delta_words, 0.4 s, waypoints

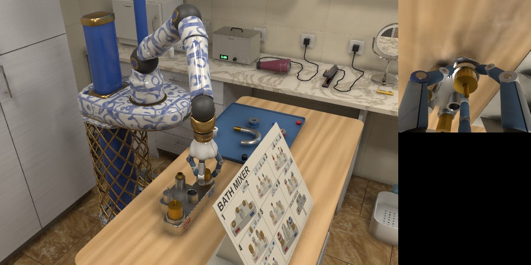R 4 741 950, 0 100 1, 78 0 -63, 49, tips 0 -31 146, 29 17 146, -29 17 146. Base. Camera 810, -1 52 86, 100 2 0

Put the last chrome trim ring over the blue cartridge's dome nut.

R down 10 tipaway 0 close 15t500511496i482492494m518493494 B500500500
